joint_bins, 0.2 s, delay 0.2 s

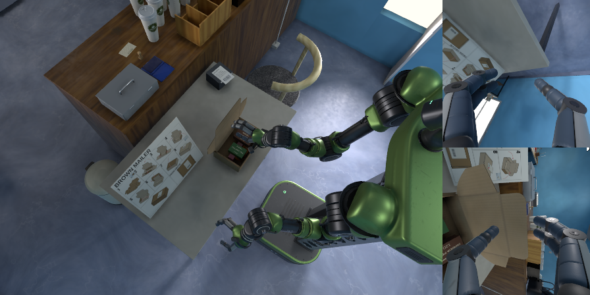R joints -41 8 125 -20 -108 30, 545 17 1077, 94 0 -34, 34 -1 94, 58, tips 0 -38 145, 12 37 147, -12 37 147. L joints 30 -19 141 -28 -97 -69, 369 417 966, 63 18 -76, -62 70 -35, 61, tips 0 40 145, 12 -39 146, -12 -39 146. Torso joints 633. Base. Camera 350 537 2170, 18 -34 -92, -85 -53 4

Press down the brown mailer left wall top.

128 129 127 128 128 128 117 128 128 128 128 128 128 128 128 128 129 129 127 128 128 128 125 128 128 128 128 128 128 128 128 128 128 123 123 126
